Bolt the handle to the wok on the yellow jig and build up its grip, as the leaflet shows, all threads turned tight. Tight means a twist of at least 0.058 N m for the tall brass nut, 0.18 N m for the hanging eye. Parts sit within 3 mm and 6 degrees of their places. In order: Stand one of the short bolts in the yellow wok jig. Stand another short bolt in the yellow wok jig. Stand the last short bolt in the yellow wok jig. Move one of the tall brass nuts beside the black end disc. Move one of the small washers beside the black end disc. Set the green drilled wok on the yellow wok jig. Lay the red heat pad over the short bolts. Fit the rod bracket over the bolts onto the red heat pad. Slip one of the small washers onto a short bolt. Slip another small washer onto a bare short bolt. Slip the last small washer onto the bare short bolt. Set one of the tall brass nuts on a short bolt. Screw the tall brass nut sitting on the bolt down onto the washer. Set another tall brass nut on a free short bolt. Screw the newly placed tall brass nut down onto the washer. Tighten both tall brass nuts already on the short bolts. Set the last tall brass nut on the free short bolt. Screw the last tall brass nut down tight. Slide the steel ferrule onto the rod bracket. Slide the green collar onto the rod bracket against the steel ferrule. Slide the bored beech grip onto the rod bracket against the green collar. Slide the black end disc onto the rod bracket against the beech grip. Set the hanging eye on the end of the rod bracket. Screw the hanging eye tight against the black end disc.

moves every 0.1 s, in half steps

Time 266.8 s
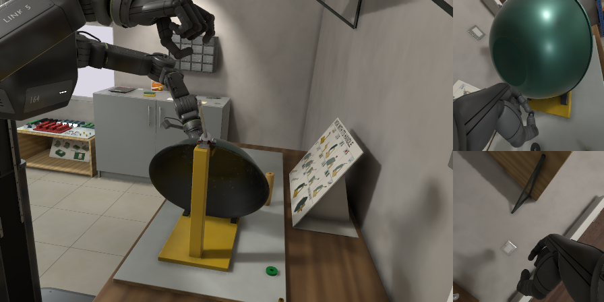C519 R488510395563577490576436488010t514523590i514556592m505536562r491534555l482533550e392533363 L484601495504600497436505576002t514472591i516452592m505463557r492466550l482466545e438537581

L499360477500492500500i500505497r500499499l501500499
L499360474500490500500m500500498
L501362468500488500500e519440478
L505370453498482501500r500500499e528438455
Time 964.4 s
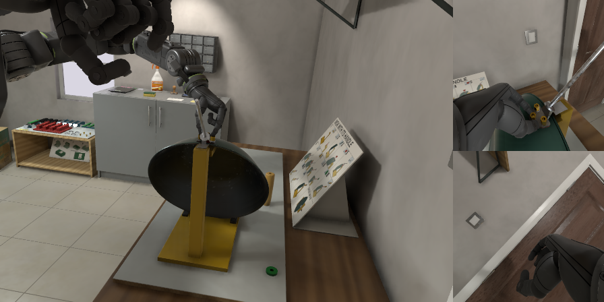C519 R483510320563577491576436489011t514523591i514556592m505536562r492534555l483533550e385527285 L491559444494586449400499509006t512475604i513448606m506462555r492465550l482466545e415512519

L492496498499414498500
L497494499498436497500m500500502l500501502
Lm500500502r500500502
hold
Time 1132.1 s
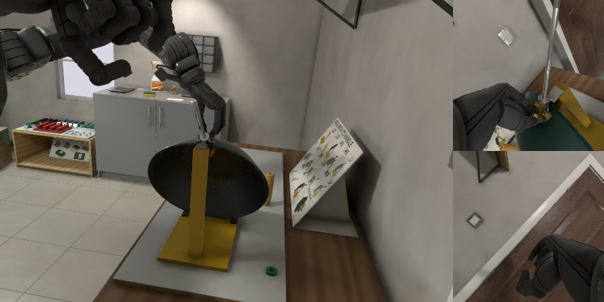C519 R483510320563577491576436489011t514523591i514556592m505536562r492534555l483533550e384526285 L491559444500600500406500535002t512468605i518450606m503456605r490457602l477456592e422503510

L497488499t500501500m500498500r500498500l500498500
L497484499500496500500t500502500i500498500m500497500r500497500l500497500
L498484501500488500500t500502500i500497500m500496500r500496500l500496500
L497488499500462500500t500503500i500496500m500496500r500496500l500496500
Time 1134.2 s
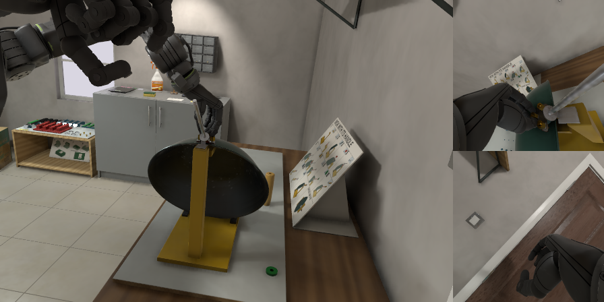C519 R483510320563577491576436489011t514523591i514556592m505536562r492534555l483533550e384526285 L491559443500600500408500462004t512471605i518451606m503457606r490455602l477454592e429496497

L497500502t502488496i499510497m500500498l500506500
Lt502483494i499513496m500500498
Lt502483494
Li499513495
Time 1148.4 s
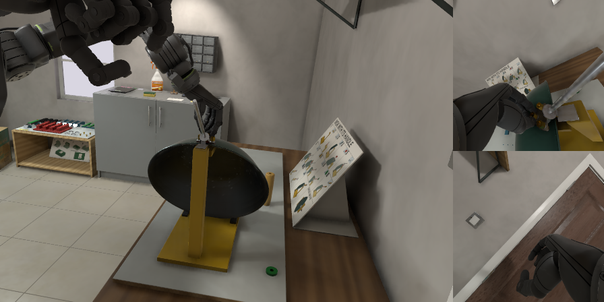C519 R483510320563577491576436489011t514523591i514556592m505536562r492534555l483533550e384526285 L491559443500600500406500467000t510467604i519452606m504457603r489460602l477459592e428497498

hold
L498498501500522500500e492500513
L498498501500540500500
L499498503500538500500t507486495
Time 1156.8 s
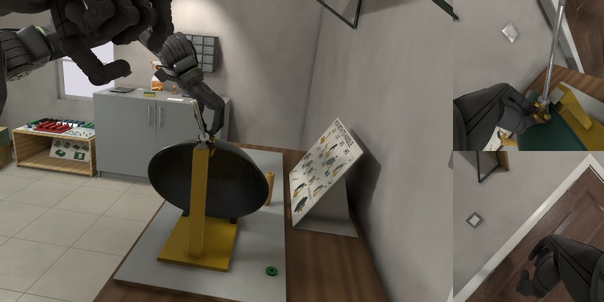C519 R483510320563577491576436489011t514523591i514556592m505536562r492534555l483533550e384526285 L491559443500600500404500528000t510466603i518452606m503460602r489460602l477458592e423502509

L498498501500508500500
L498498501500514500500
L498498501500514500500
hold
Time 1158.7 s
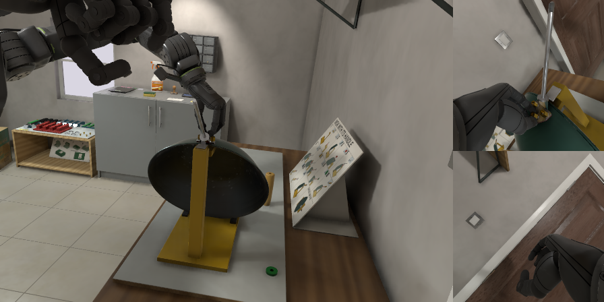C519 R483510320563577491576436489011t514523591i514556592m505536562r492534555l483533550e384526285 L491559444500600500409500542001t512469604i518450607m503460602r489459602l477457592e422503511

Lt500502499i500496499m500496500r500496500l500496500
Lt500505500i500494500m500492502r500490500l500493500
Lt501505501i500494500m500492503r500490500l500493500
Lt501503501i500495500m500493502
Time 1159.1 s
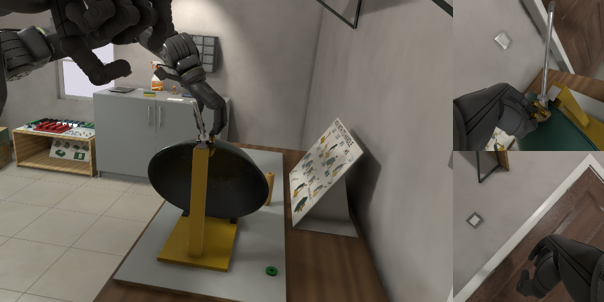C519 R483510320563577491576436489011t514523591i514556592m505536562r492534555l483533550e384526285 L491559444500600500409500542010t512473604i517449605m503452604r489451602l477451592e422503511

Lm500496501l500495500
hold
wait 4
Li501497501
hold
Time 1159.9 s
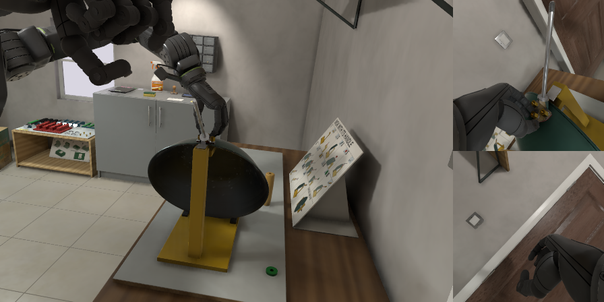C519 R483510320563577491576436489011t514523591i514556592m505536562r492534555l483533550e384526285 L491559444500600500409500542013t513474604i518448605m503448605r489447602l477446592e422503511

Li501497501
Li501497501
Li501497502
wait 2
L498496497i500499500
L498492497t500499500
L498488497501496502500
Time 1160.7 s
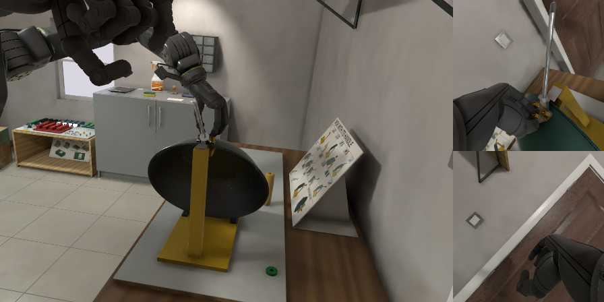C519 R483510320563577491576436489011t514523591i514556592m505536562r492534555l483533550e384526285 L491558444500600500409500541013t513474604i518448605m503448605r489447602l477446592e422503511

L496486498500488500500
L496488498500470500500e506482484
L497494499500450500500e509472474
L497498499500436500500
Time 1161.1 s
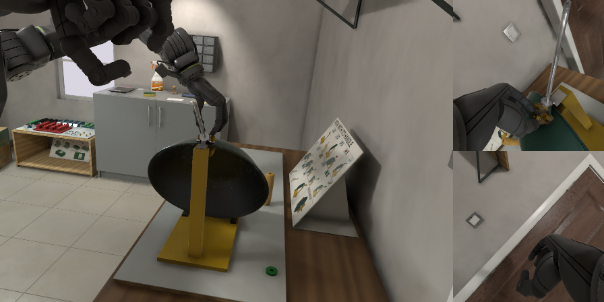C519 R483510320563577491576436489011t514523591i514556592m505536562r492534555l483533550e384526285 L491557443499600500403500523013t513473604i518447606m503448605r489447602l477446592e422500509

L497498499500430500500i500501499
L497500499502430499500
L499500498502432499500i500501500
L499504498502440499500
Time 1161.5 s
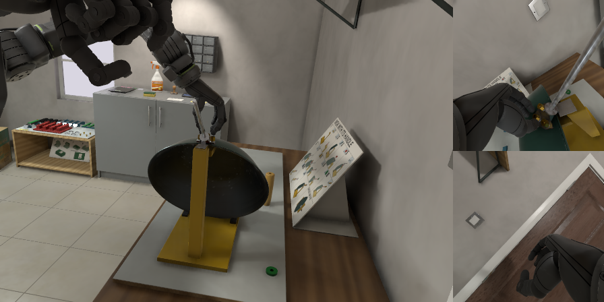C519 R483510320563577491576436489011t514523591i514556592m505536562r492534555l483533550e384526285 L491557443500600500401500483012t513473604i518448605m503448605r489447602l477446592e426496502

L497508499500450500500
L497512499500468500500e516492470
L497512502
hold
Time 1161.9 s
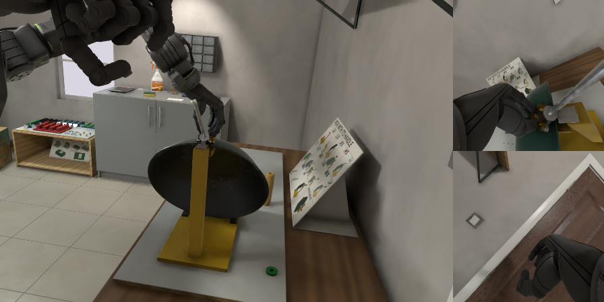C519 R483510320563577491576436489011t514523591i514556592m505536562r492534555l483533550e384526285 L491559443500600500406500465011t512472604i518448606m503448605r489447602l477446592e428495497

Lt501502501
L497502499
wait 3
Lt501495500i500506500m500504501r500505500l500506500
hold
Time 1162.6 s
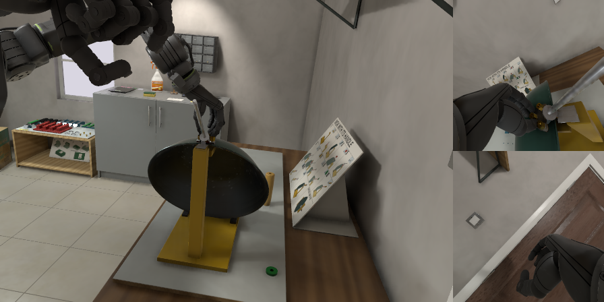C519 R483510320563577491576436489011t514523591i514556592m505536562r492534555l483533550e384526285 L491559443500600500406500465010t511472605i518449606m503449605r489448602l477447592e429495497

Lt501495500i500503500m500505500r500505500l500506500
Lt501500500i500500499m500506500r500506500l500506499
Lm500506500r500505500
Lt502492498i499507498m500501499r500506500l500504500
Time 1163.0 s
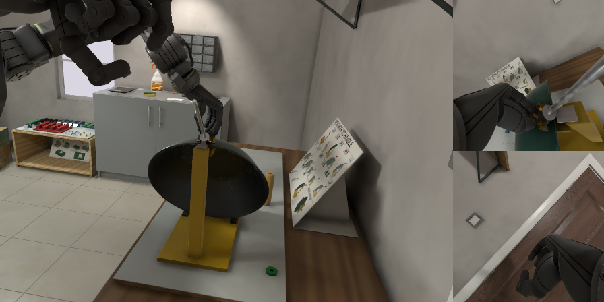C519 R483510320563577491576436489011t514523591i514556592m505536562r492534555l483533550e384526285 L491559443500600500406500465005t511470605i518450606m503456606r489455602l477455592e429495497

Lt503480492i499513496m500502497
Lt505469485i499519493m501505496
Lt506467482i499521491m501506497l500501500
Li499521490
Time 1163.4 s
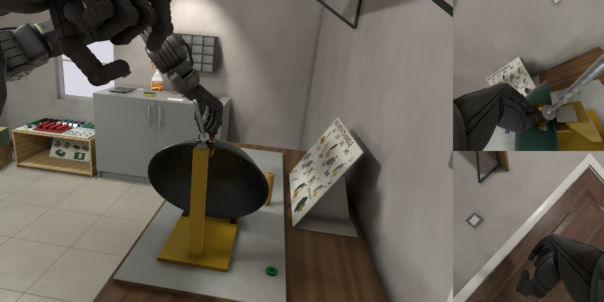C519 R483510320563577491576436489011t514523591i514556592m505536562r492534555l483533550e384526285 L491559443500600500406500465000t510467604i517451606m504458603r489459602l477457592e429495497

Li500522489
hold
Lt508475486i498520490m500504498r500501500l500501500
hold
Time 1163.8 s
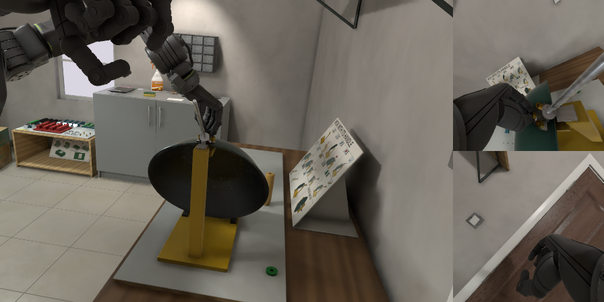C519 R483510320563577491576436489011t514523591i514556592m505536562r492534555l483533550e385526285 L491559443500600500406500465000t509462602i518454605m504459603r489459602l477457592e429495497

hold
L498500501
hold
Lt508474485i496518492
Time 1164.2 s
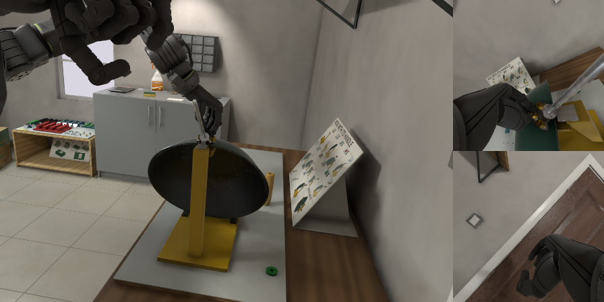C519 R483510320563577491576436489011t514523591i514556592m505536562r492534555l483533550e385526285 L491559443500600500406500465000t509459601i520455605m504457604r489460602l477458592e429495497

hold
Lm500509495r500501500l500501500
L494498499t510479487i498516492
Lm501514493
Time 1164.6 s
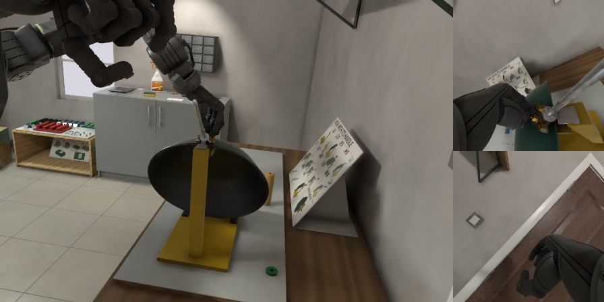C519 R484510320563577491576436489011t514523591i514556592m505536562r492534555l483533550e384526285 L492560443500600500406500465000t508451598i517458604m503450607r489460602l476459592e429495497

Lt508485490
Lt504493496i500511494m501512494r500498500l500499500
Lt501509504i501501497m500506496r500493500l499494500
Lt501524509i502491499m499500498r500489500l500489500
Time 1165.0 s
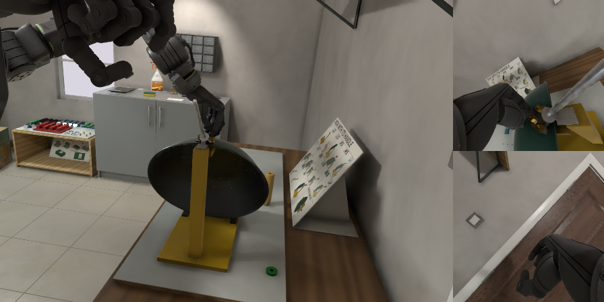C519 R484510320563577491576436489011t514523591i514556592m505536562r492534555l483533550e384526285 L492559443500600500406500465000t508447596i515458604m503448608r489460602l477459592e429495497

Lt502526510i504489500m500499498r500492500l500489500
Lt501524509i502490501r500493500
Lt501528509l501496500
Lt502531508m501501499
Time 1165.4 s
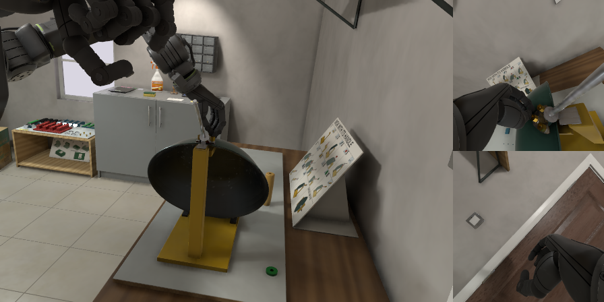C519 R484510321563577491576436489011t514523591i514556592m505536562r492534555l483533550e384526285 L492559444500600500406500465000t511453599i519447604m503447606r489449602l477447592e428495497

Lt502534508i501499500
Lt502537507i500501500
Lt503540506
Lt504540506i499501501
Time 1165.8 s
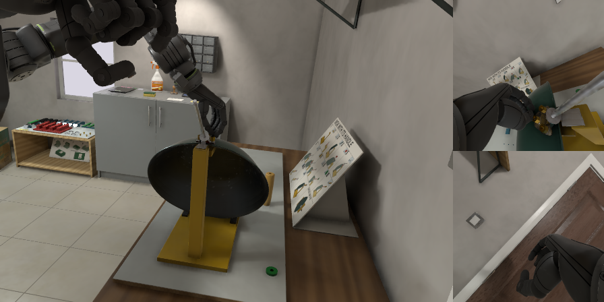C519 R484510321563577491576436489011t514523591i514556592m505536562r492534555l483533550e384526285 L493559444500600500406500465000t513457600i519447604m504448605r489448602l477446592e428495497

hold
Lt504539506
Lt505539505i499501501
Lt505540505
Lt505541506i499501500
Lt505543506
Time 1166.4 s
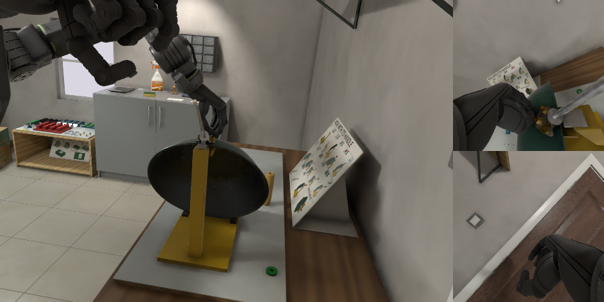C519 R484510321563577490576436489011t514523591i514556592m505536562r492534555l483533550e384526285 L493559445500600500406500465000t514459599i518449605m504448605r489448602l477446592e428495498

Lt505544506
L484500487t506546505r500499500
L486496490i500499500
L489492491t506546505
L488488489
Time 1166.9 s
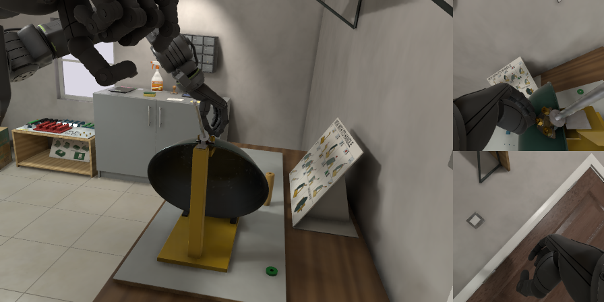C519 R484510321563577490576436489011t514523591i514556592m505536562r492534555l483533550e384526285 L494559445500600500406500465002t515463601i518448605m504448605r489447602l477446592e428495498

L487484487t505545504
L484482487
L484480487
Lt506540501
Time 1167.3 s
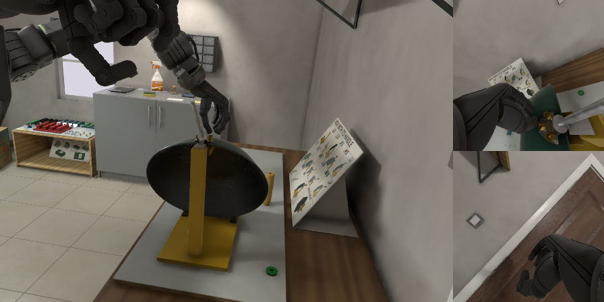C519 R484510321563577490576436489011t514523591i514556592m505536562r492534555l483533550e384526285 L493556445500600500406500465016t516476606i518448605m504448605r489447602l477446592e428494498

hold
Lt500503499
Lt495477500
Lt494473500
